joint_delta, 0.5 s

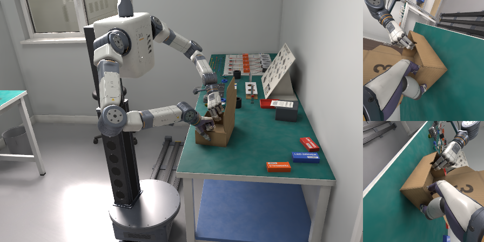R joints 23 46 -56 108 54 -39 -53, 458 -116 39, 45 1 -89, 1 100 1, 3, tips 12 40 120, 22 58 122, 6 58 122, -10 43 54, -22 41 51. L joints 39 49 -77 107 51 -30 -40, 459 106 38, 45 -1 -89, 0 100 -1, 3, tips 10 -39 120, 22 -57 122, 6 -57 121, -10 -43 54, -22 -42 50. Torso joints 790. Base. Camera 769 -1354 764, -30 84 -44, 95 31 -6

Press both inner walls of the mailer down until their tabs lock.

R504483486465514501482497t507525487i499492497m499489495r500499502l501500500 L506482483466526503479497t509475489i499509496m500508496r500500501l500500500 T497 B500500500
